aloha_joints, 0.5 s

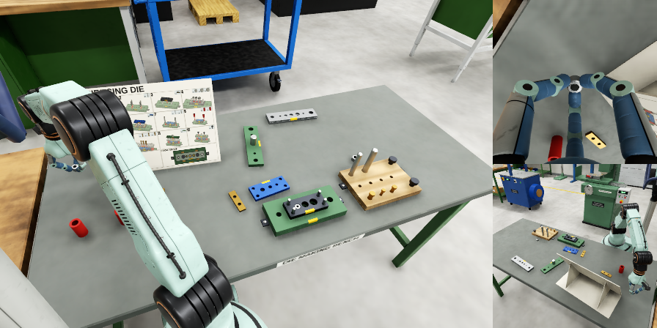R joints -29 26 79 -6 57 106, 511 281 87, 11 8 -99, 26 -97 -4, 15, tips 0 -15 146, 13 8 146, -14 8 146. Torso joints 126. Base. Camera -242 -17 759, 64 -25 -73, -33 -94 3
[-0.505, 0.451, 1.380, -0.102, 0.996, 1.851, 0.11, 0.000, -0.015, 0.146, 0.013, 0.008, 0.146, -0.014, 0.008, 0.146, 0.126, 0.000, 0.000, 0.000]

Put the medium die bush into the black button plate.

[-0.363, 0.170, 1.773, -0.066, 0.935, 1.782, 0.00, 0.000, -0.005, 0.141, 0.001, 0.001, 0.139, 0.000, 0.000, 0.138, 0.126, 0.000, 0.000, 0.000]
